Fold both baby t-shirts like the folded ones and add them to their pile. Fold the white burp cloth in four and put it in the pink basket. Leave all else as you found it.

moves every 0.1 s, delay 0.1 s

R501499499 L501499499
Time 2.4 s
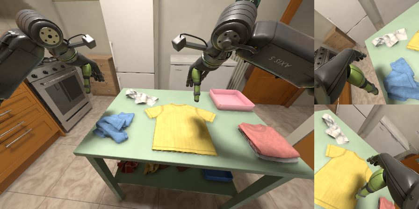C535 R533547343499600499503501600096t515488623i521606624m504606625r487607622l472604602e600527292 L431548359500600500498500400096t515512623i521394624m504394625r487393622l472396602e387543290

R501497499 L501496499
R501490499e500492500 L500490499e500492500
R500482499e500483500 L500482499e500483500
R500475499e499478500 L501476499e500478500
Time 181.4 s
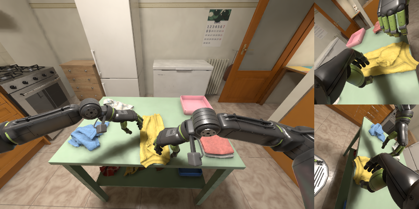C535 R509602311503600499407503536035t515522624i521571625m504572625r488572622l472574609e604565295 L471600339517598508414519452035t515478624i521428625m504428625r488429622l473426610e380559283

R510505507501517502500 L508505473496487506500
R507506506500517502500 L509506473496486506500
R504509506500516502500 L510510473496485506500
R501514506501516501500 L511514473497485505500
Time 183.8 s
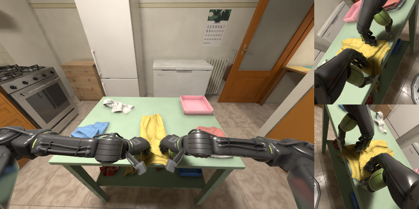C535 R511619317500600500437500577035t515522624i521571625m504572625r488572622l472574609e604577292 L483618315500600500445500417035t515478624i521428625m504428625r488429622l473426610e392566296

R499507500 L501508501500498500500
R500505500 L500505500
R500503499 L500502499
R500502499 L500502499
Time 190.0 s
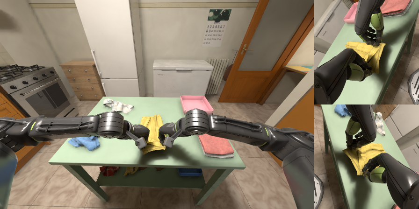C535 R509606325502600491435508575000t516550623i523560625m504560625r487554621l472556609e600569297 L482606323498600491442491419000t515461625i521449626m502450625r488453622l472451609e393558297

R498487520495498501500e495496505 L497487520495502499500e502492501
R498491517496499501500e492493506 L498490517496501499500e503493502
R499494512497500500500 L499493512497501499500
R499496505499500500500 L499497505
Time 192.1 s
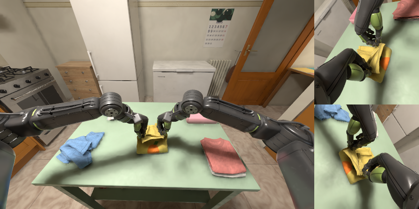C535 R508599334501599483433513573000t516550623i523560625m504560625r487554621l472556609e596565301 L481600332501598482439487422000t515461625i521449626m502450625r488453622l472451609e393554298

hold
hold
hold
hold
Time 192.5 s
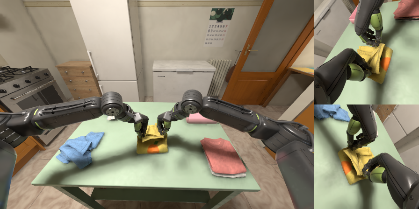C536 R508600334501598482433514573000t516550623i523560625m504560625r487554621l472556609e596565300 L481600333501598482439486422000t515461625i521449626m502450625r488453622l472451609e394555297

hold
R500499500 L500499500
R500500504499500500500 L500500504499500500500
R499501509497500500500 L499501509497500500500
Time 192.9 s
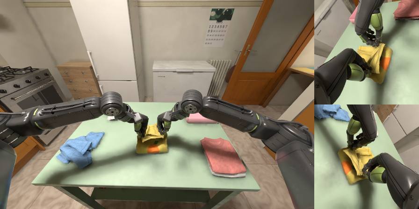C535 R508600334501598482433514573000t516550623i523560625m504560625r487554621l472556609e596565301 L481600333501598482439486422000t515461625i521449626m502450625r488453622l472451609e394554297

R498502515495501500500 L498502515495499500500
R497504519493501499500 L497504518493499500500
R498505521493501499500 L497505520493499500500
R498506521493501499500 L498506520493499500500
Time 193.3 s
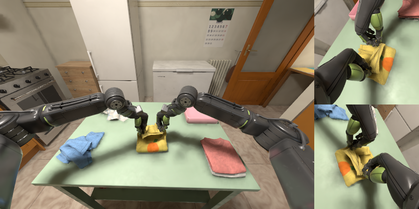C535 R507602341501596474433521572000t516550623i523560625m504560625r487554621l472556609e591565303 L480602340501596473440479423000t514461625i521449626m502450625r488453622l472451609e396555299

R498507520493501500500 L498507519493499500500
R498509520493501500500 L498509519493499500500
R498510520493501499500 L498510519493499500500
R498510519493501499500 L498510519493498500500
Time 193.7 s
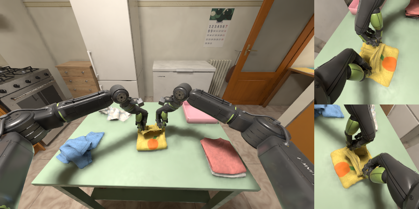C535 R506605350501593463435529570000t516550623i523560625m504560625r487554621l472556609e584566306 L479605348502593463441471424000t514461625i521449626m502450625r488453622l472451609e401558303

R498511517494501499500 L498511517494498501500
R499513516495502499500 L499513516495499501500
R499515515496502499500 L499515514496499501500
R499516513496501499500 L499515513496498501500
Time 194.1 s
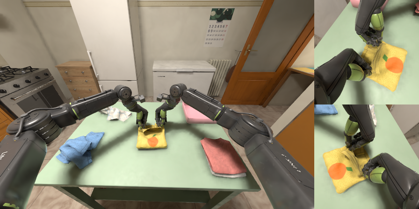C535 R505611357502589454437536568000t516550623i524560625m504560625r487554621l472556609e575567309 L478611355502589454443464426000t514461625i521449626m502450625r488453622l472451609e408561306

R499513510497501499500 L499513510497499501500
R500509506498501499500 L499509507498499500500
R501504502
L501500500
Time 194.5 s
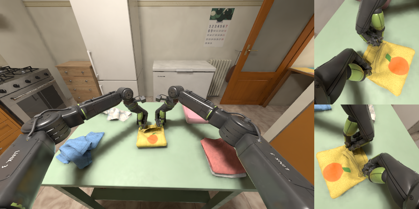C536 R505616361502587450438540567000t516550623i524560625m504560625r487554621l472556609e568569310 L477616359503587450445460427000t514461625i521449626m502450625r488453622l472451609e413564308

R501499499 L501499499
R501499499500500500500
hold
R500499499t505535478 Li497526487
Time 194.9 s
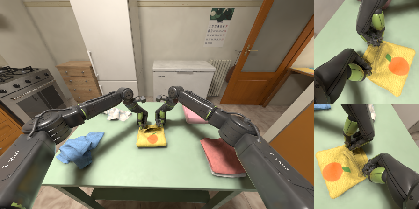C535 R505616361503587450438540567000t516550623i524560625m504560625r487554621l472556609e567569310 L478616360503587451445460427000t514461625i521449626m502450625r488453622l472451609e413564309

R500499501t503522487i497485493m500494497r500504500l500504500 L500499500t505469484i498516492m503505496r499495500l499495501
R500500502t500496498i497498498m500503499r500510500l500509500 L501500502t502494496i500497499m502491500r499486501l499488501
R499500503t499477501i498508500m500509500r500514500l500513500 L501500503t500513500i499485501m501483501r499481501l500482501e506498503
R499500502t500473502i498510501m500510501r500512500 L501500502t499517500i498485499m501486499r500482500l501484500e505496503
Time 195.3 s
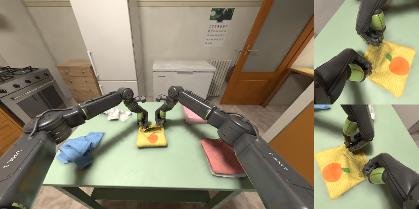C535 R505617362502587450438540567000t514547622i522560624m504562624r487560621l472562609e566569311 L478617360503587450445460427000t515459624i523446626m503445625r487445622l471443610e414564309

R500500502t500476501i499510501l501508500 L501500502500500500500t499519501i498483499m501487500r501489499e505500502
R500500502t500490500i500504500m500502500 L501500502t500508500i499492499m501494500l501494499e506501503
R500500502t500499500 L501499503i500497500
R500500503m500499500 L501500503
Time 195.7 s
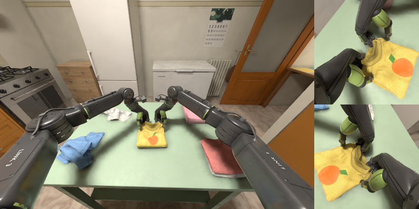C536 R504617364502587450438540567033t515522624i521570625m504570625r487570621l473571609e564569311 L478617362503587450445460427032t515477624i521429625m504430625r488431622l472429609e415563309

R500498504502500500500 L500499504501500500500t500499500m500501500
R500498506504500500500 L500498506503500501500i500501500
R500497510506500501500 L500497510506500501500
R500495513508500501500 L500495513509500501500
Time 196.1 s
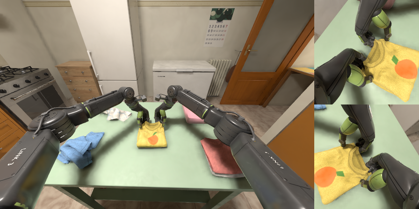C536 R504617366502588453438538569030t515524624i521569625m504569625r487570621l473572609e563568311 L478617365502588453445462426030t515476624i521430625m504431625r488430622l473428609e417563310

R502492511511500500500 L500493511512500500500
R502490507514501500500e520495497 L499490507514499501500
R503487501516502501500e528496496 L499487501516498501500
R503484496517502501500 L499485496516498501500
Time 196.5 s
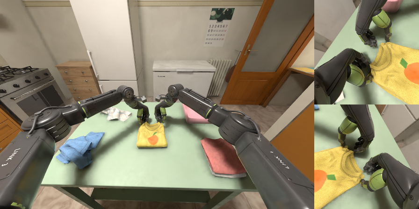C536 R504614372502595469438525575030t515524624i521570625m504569625r487570621l473572609e567567311 L477614370501595470446475420030t515476624i521431625m504431625r488430622l473428609e414561309

R503483493516503501500 L498483494516498501500
R503483493514503501500 L498483493514498501500
R503486494511502500500 L499486494511498501500
R502490495507501500500 L499489495507499501500
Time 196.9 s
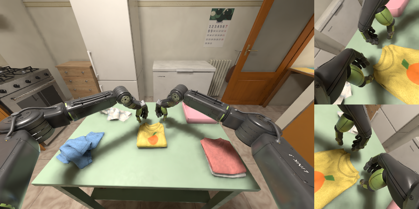C535 R506608371500600492441507581030t515524624i521570625m504569625r487570621l473572609e579566308 L476608369500600491449493414030t515476624i521431625m504431625r488430622l473428609e405558305

R501494497503500500500 L500494497503500500500
L500498498501500500500
R500499499
hold
